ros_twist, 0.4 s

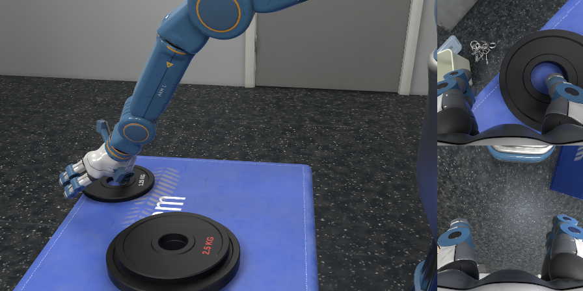R 447 -56 699, 0 0 -100, 0 100 0, 115, tips 0 -72 116, 15 70 117, -15 70 117. L 243 779 434, 26 56 -78, 75 -63 -20, 107, tips 0 64 117, 15 -65 117, -15 -65 117. Camera -691 357 973, 89 15 -42, 17 -99 -1

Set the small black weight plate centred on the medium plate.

right_twist: {linear: {x: 0.000, y: 0.000, z: 0.000}, angular: {x: 0.00, y: 0.00, z: 0.00}}
right_gripper: {position: 0.115}
right_thumb: {thumb_x: 0.000, thumb_y: 0.000, thumb_z: 0.000}
right_index: {index_x: 0.000, index_y: 0.000, index_z: 0.000}
right_middle: {middle_x: 0.000, middle_y: 0.000, middle_z: 0.000}
left_twist: {linear: {x: 0.024, y: -0.129, z: 0.000}, angular: {x: 0.00, y: 0.00, z: 0.04}}
left_gripper: {position: 0.112}
left_thumb: {thumb_x: 0.000, thumb_y: 0.006, thumb_z: -0.001}
left_index: {index_x: 0.000, index_y: 0.000, index_z: 0.000}
left_middle: {middle_x: 0.000, middle_y: 0.000, middle_z: 0.000}
